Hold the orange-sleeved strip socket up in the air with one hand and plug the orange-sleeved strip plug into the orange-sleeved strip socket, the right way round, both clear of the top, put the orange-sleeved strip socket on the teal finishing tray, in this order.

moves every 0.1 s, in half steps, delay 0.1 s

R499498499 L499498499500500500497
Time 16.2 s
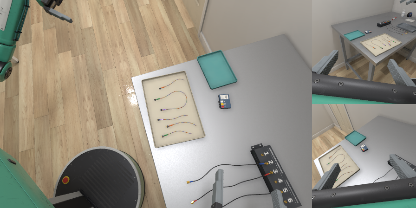C569 R544605244527547584594507466110e504653149 L424610387587530462456514411110e324642348

R497500500499496499500 L503500494503504500500
R496502504496488496495 L510504488510512502495
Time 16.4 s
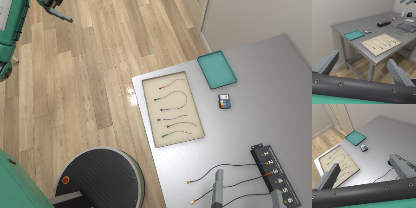C569 R543605244527547584594507466110e504653149 L424610387587530461456514411107e324642348

R493504507495478494500 L520506481515520505500
R490506510493472490497 L528506474518526505495
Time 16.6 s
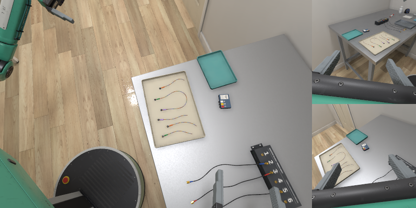C569 R543605245523549584596504472105e504653148 L426611385585532458451517415102e326642349

R490508512493470490500 L534506469521528505500
R488506514492470491496 L535506467521528505495
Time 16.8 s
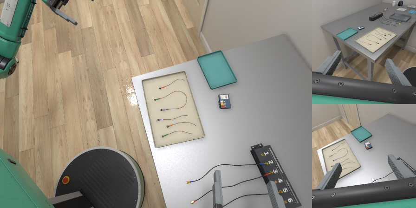C569 R542606246515550585599499483102e506651148 L429612382579537451442522422097e330640352

R491506514490470490500 L538504467522528506500
R491508514490468490497 L542502466522528506494
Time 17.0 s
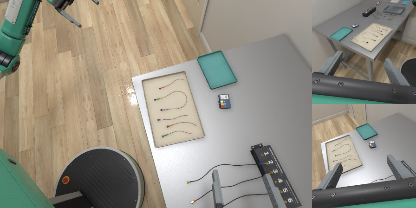C569 R541607248507553585600496495098e508649148 L433613379573543446433527431092e335638354

R491508514490468493500 L544500465521528505500
R490508515490470493496 L544500462521530505494
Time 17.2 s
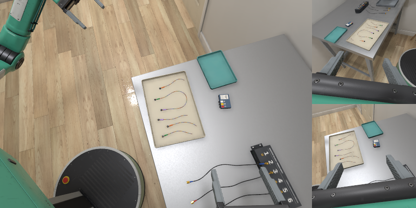C569 R540608250498556583599492507095e511646148 L439613375566549443425531441086e341635356

R491508517490470490500 L547500459521530505500e557470518
R492508518490468490497 L550502459521528505494e552462520
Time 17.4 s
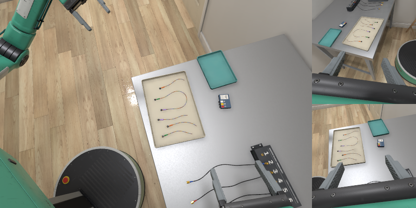C569 R539610252491559580598489519091e514643149 L444613371558555440418533453080e347633358

R491508519490468493500 L550502459521528505500e547456519
R491508519490470493496 L550504457521528505494e549454517
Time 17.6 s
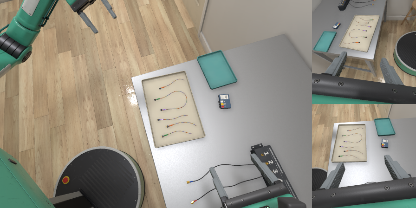C569 R539611254483562576594487532088e517640150 L450614367550561438413535465074e353629360

R492508518490470493500 L551506455520530504500e552454515
R492510518490470493496 L551510455521530502493e553456510
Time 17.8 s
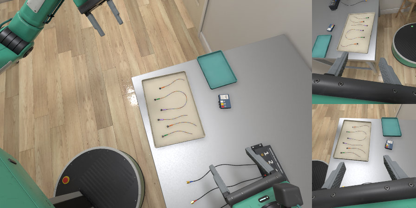C569 R538612257476566571589486543084e521636152 L456614362541567438409536478068e358624362

R492508521490470493500 L551512452521528502500e561464504
R491510522489470494495 L550516451521528502493e561464501
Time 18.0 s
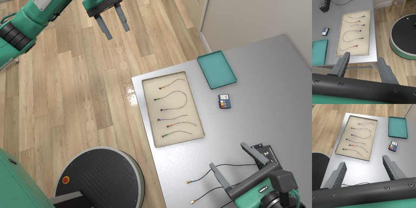C569 R537613259470569566583485554080e524634156 L462616357533572439407536491061e364619364

R491510525489468494500 L550522454521530502500e561464498
R489510526490468495495e528470542 L550526454520530501492
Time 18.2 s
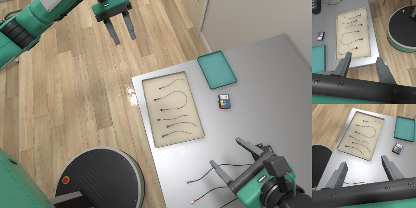C569 R537615262464573558576486564075e527632160 L468618352526577442406535505054e370615364

R491512525490470495500e529462534 L548532455518530502500e564476487
R489512524490470495494e527466538 L547534456518530502492e561468487
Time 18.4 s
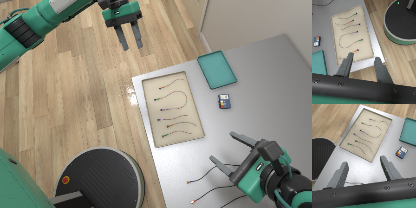C569 R536616265458575551567488573070e530629165 L474622347518581444408534518046e377612363

R488514525490468495500e524472546 L544538462518530502500e563474482
R486514526490468498494e521474552 L542544466518530502493
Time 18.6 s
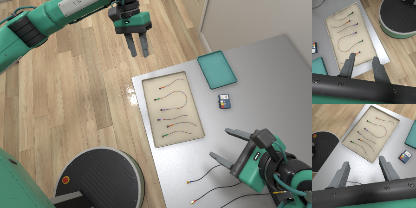C569 R535618268454578542557490581064e533625169 L479626342511585449410531531038e384608361

R483516529492468500500e516478553 L542546472518530505500
R482518530492468500491e515480554 L540546476518532505500
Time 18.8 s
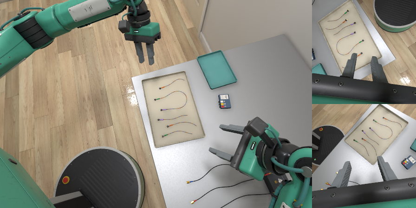C569 R534620271449580533547493588058e535622174 L484631339504588453414527544031e391607359

R479520530493468501500e514482556 L536546480515532505500e564482465
R476524530493468504490e511486556 L533546486514532506500e562472464
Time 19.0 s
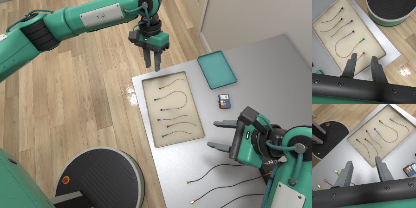C569 R532622274445580524535496594049e537620180 L489637336496591459420522556031e399605355

R471530530494468505500e508484553 L530542491514532506500e562474461
R466534531494470508491e505484550 L527540494514532506500
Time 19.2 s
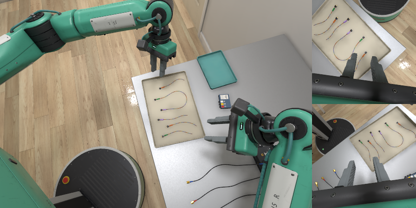C569 R529626278441580515523499597039e538618185 L493642335489593464427517566031e405602352

R463540534497470511500e504486551 L523538495513534505500
R462548535499470514500e501490551 L517538498511534506500
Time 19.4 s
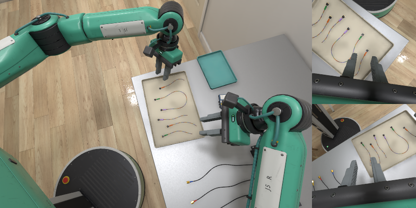C569 R526630281437577506511502599030e539616191 L496646334483594470436512576031e412601347

R462558538502472517500e498494554 L511534500511532509500
R465564541502472517500e495494562 L506530500511534509500
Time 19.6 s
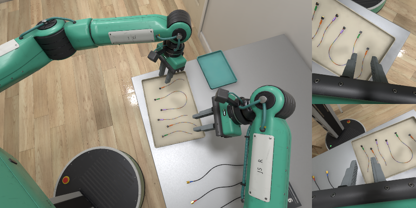C569 R522636285432573498500502600030e539615196 L498651334476594477446507584031e417600343

R469562537501476513500e491504563 L500528500508530506500
R475552529501480510500e489504556 L496522501507524504500
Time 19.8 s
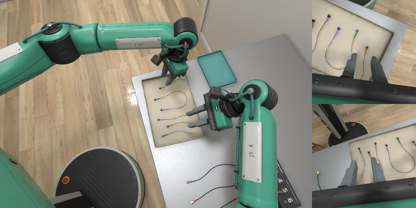C569 R518644290428569491489501599030e539614202 L499655334471594483457503590031e421600338

R484532518501486504500e493498539 L494512503506516503500
R493510507e498494518
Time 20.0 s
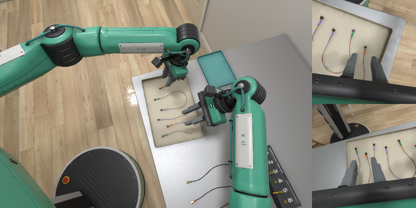C569 R516649293426566486482500598030e538614208 L499657335468594488465500594031e423600336

hold
hold
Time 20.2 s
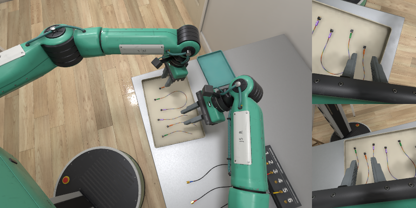C569 R516650293427566486481500598030e538614210 L499657335468594489466500594031e424600336

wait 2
L496498498
R496496498 L493496498
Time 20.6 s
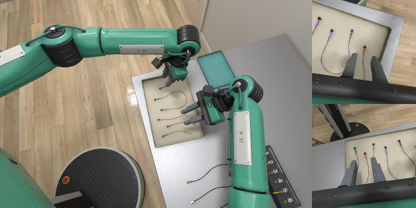C569 R516650293427567486481500598030e538614210 L499657335468594489466500594031e424600336

hold
hold
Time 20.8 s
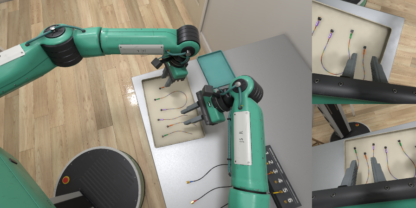C569 R516650293427567486481500598030e538614209 L499657334468594489466499594031e423600336

R497498500 L496500498499500499486
L492510497
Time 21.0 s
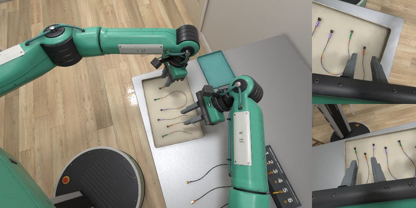C569 R516649293427567486481500598030e538614209 L498657334468594489466500594031e423600336

L486522497500498500500
L485526495500496500500
